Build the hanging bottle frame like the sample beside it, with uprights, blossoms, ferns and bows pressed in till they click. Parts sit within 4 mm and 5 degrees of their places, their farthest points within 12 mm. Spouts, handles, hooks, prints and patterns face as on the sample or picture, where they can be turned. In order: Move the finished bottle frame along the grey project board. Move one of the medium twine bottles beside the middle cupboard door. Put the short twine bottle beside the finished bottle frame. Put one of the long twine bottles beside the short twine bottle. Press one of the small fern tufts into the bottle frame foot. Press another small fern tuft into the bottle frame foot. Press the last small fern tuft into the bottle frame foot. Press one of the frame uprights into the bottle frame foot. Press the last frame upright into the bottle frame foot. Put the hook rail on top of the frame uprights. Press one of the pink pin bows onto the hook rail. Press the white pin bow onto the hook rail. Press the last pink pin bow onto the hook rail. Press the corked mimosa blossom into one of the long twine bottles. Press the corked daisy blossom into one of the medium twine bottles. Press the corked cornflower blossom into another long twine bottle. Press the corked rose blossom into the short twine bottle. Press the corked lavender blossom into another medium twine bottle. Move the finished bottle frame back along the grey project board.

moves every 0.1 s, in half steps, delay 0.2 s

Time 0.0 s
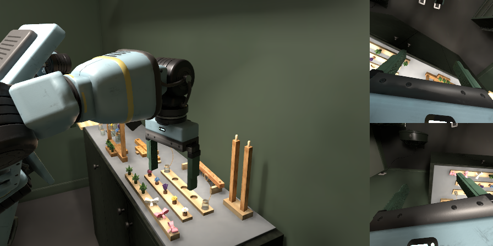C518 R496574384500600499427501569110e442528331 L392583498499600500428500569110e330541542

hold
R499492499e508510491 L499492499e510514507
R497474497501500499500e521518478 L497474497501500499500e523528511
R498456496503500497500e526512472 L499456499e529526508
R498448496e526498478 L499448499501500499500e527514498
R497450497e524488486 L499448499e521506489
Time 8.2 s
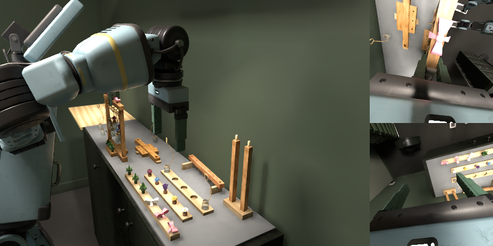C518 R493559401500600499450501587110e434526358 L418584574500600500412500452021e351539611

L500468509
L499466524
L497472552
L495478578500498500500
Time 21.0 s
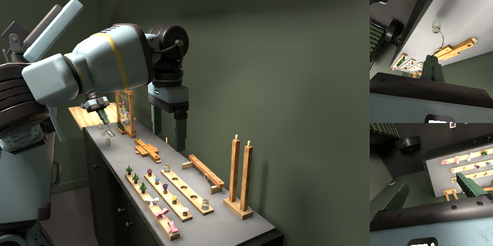C518 R493559400500600499450501587110e433526358 L405611581549582469555499584002e302562610

L500508500
hold
hold
L500502500
L502504501498502499500
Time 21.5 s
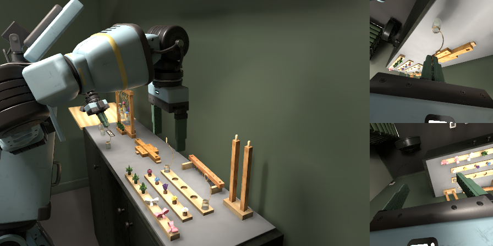C518 R493559400500600499450501587110e433526358 L405614581548582469554500584002e303562610

L502508501497502501500
L501510498497502501500
L501510498
L500508500
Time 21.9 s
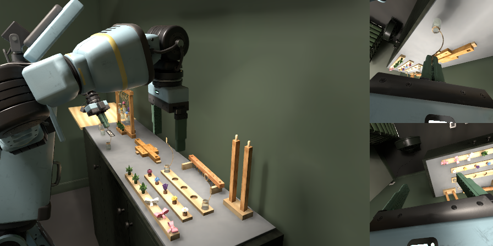C518 R493559401500600499450501587110e433526358 L406615581548582468555501584002e303562610

L500500500
hold
hold
hold
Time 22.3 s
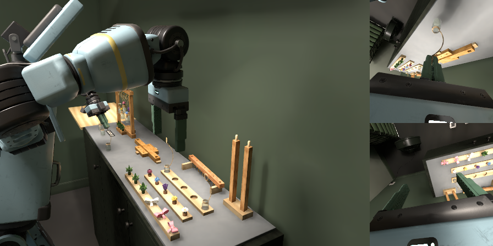C518 R493559401500600499450501587110e434526358 L406616581548582467555502584002e303562610

hold
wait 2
L502500501500500500520
hold
L500500500
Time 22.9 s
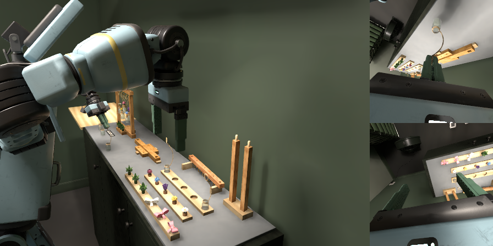C518 R493559401500600499450501587110e433526358 L406616581548582467555502584003e304562610

hold
L497498501
L494488504
L486476511500500500506
